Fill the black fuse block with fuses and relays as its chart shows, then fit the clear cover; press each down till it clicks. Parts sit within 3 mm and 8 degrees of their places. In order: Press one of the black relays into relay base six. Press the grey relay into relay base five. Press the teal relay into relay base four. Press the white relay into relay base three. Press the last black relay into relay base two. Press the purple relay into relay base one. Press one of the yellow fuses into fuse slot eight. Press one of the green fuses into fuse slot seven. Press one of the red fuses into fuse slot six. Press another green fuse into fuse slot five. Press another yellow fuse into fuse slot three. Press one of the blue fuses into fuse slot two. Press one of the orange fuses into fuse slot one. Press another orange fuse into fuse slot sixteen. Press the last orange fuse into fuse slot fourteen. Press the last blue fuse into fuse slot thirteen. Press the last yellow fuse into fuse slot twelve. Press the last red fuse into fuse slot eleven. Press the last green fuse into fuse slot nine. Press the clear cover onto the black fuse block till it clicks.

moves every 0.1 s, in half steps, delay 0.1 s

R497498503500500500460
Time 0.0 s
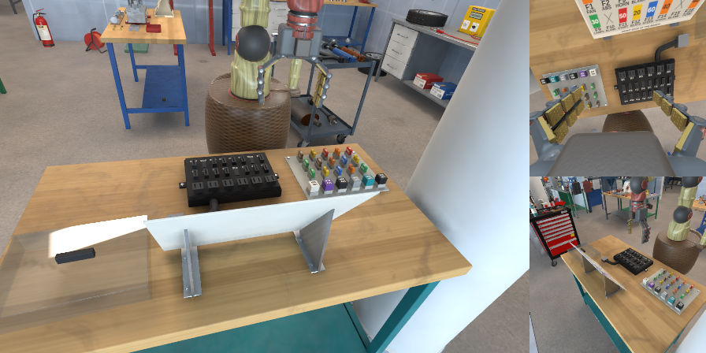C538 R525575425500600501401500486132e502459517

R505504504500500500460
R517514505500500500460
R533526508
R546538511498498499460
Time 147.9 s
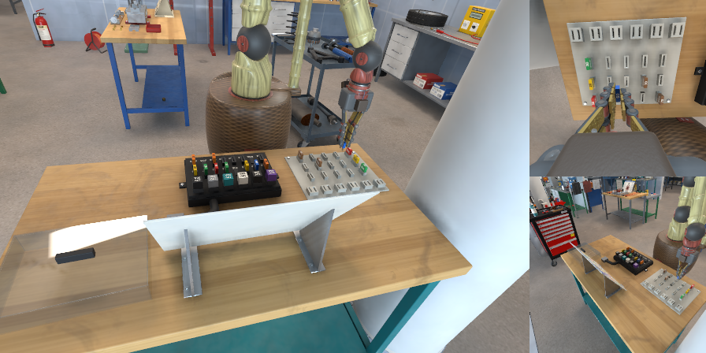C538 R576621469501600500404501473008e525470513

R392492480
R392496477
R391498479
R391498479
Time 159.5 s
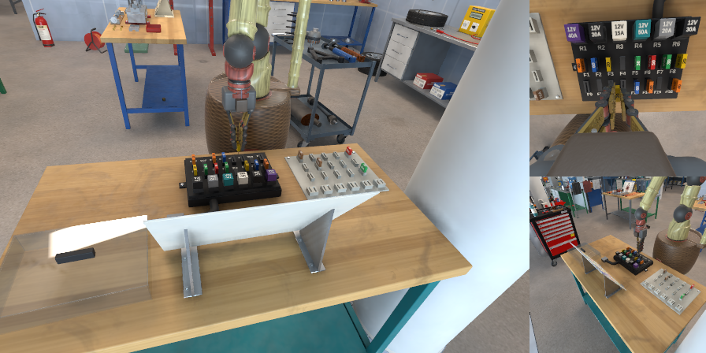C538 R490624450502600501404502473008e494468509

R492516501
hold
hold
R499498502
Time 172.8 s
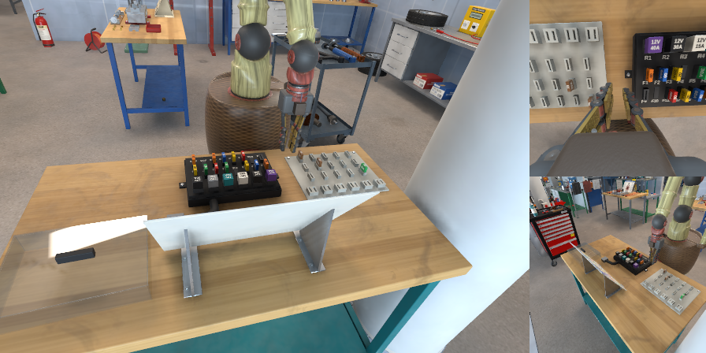C538 R538623456498600500404498473020e512468510

R610502508501502496500
R610502508
R611500510501500496500
R611500510
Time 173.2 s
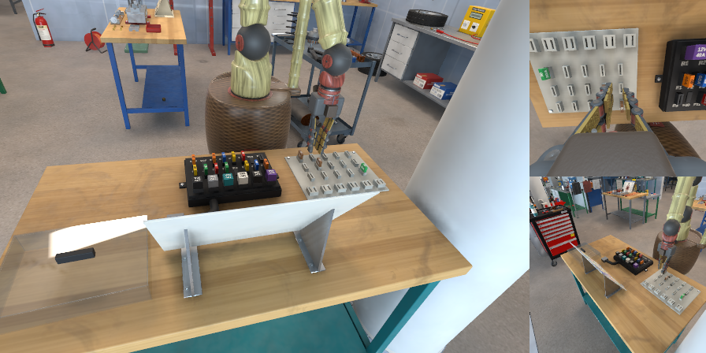C538 R561624457498600500404498474020e523471507

R610500511
R610502511
R608506510
R604512509
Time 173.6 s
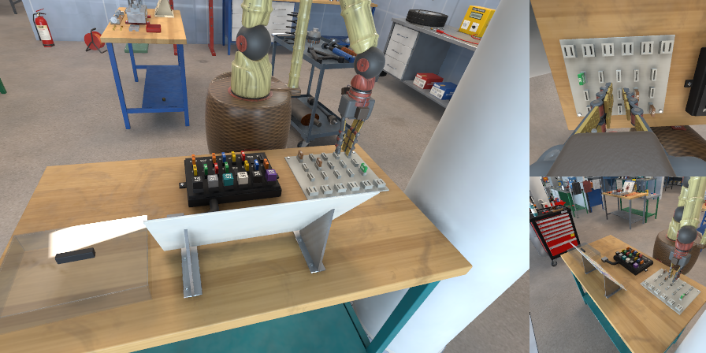C538 R585624459498600500404498473020e535476505

R588524508
R567536506
R537538503
R513532501
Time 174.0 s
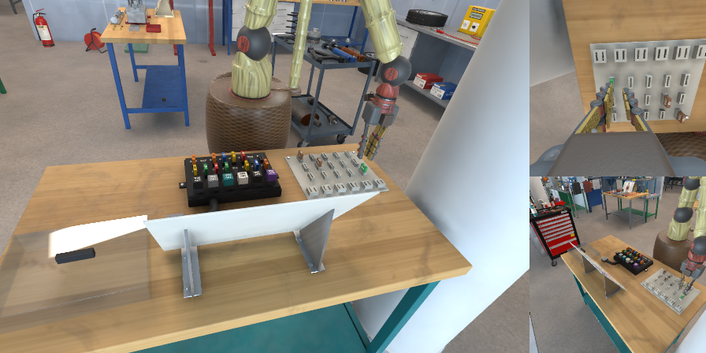C538 R602631461498600500404499473020e546482502

R499516502
hold
hold
hold
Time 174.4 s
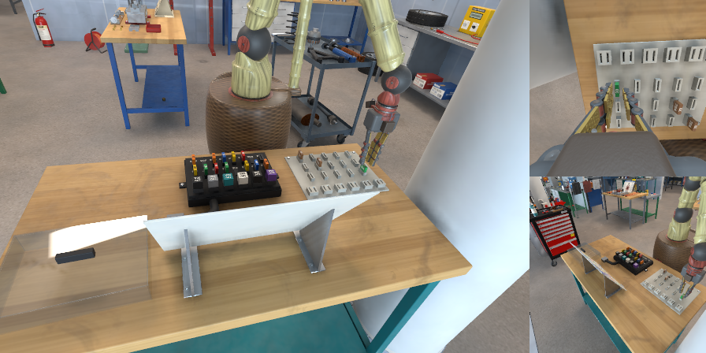C538 R603634461499600500404500473020e547484501

R499514502
R500528503
R500530503
R499520502
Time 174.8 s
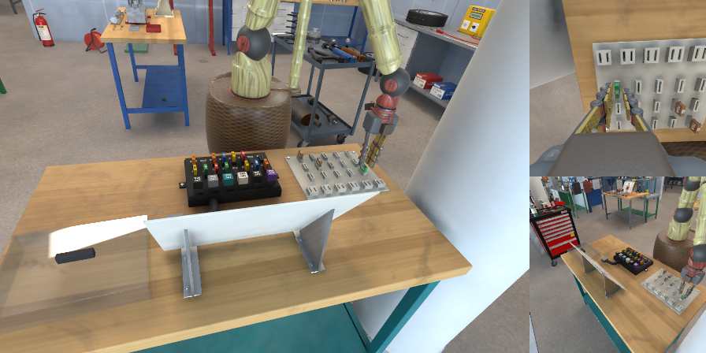C538 R603638461499600500404499473020e550486499

R496508502
hold
hold
R499496502498500499480
